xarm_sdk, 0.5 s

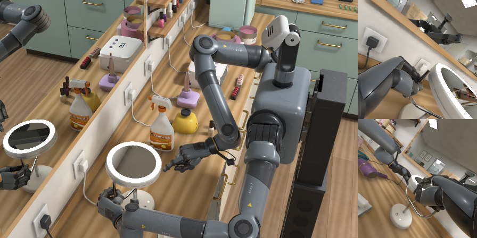R 362 204 210, 43 25 -86, 74 44 50, 0, tips 35 78 94, 30 110 120, 6 40 65, -13 37 59. L 553 348 182, 15 -95 -28, -99 -15 -2, 0, tips 17 -38 123, 24 -52 124, 6 -55 124, -13 -53 120. Camera 38 1379 1423, 21 -75 -62, -95 -30 3
right.set_servo_cartesian([362.1, 203.9, 210.4, 149.8, 0.1, 120.5])
right.set_gripper_position(0)
right.move_thumb(35.4, 77.6, 94.4)
right.move_index(29.5, 110.0, 120.5)
right.move_middle(5.6, 40.1, 64.6)
right.move_ring(-13.0, 37.5, 59.4)
left.set_servo_cartesian([552.5, 347.9, 182.3, -176.1, -73.7, -84.9])
left.set_gripper_position(0)
left.move_thumb(16.6, -37.9, 122.9)
left.move_index(24.0, -52.1, 123.6)
left.move_middle(5.6, -55.4, 124.2)
left.move_ring(-13.1, -52.9, 120.4)

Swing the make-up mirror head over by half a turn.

right.set_servo_cartesian([397.7, 202.6, 156.3, 145.8, 0.0, 120.4])
right.set_gripper_position(1)
right.move_thumb(35.0, 77.6, 94.0)
right.move_index(29.6, 110.0, 120.5)
right.move_middle(5.6, 40.1, 64.5)
left.set_servo_cartesian([553.0, 349.1, 181.6, -177.6, -73.9, -83.4])
left.move_thumb(22.7, -77.1, 100.6)
left.move_index(22.5, -33.5, 114.0)
left.move_middle(5.6, -41.4, 117.1)
left.move_ring(-12.1, -44.7, 116.6)
